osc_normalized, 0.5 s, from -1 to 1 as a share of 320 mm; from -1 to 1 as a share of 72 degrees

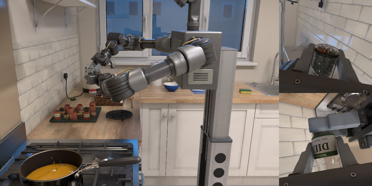R 603 -118 1237, 59 54 -60, -68 73 0, 42. L 605 -126 1205, 53 -85 -4, 85 53 0, 42. Base. Camera 383 1331 1496, -4 -97 -26, -100 4 1

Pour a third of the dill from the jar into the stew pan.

[-0.014, -0.011, 0.015, 0.000, 0.000, 0.000, -0.20, 0.000, 0.000, 0.000, 0.000, 0.000, 0.000, 0.40, 0.000, 0.000, 0.000]
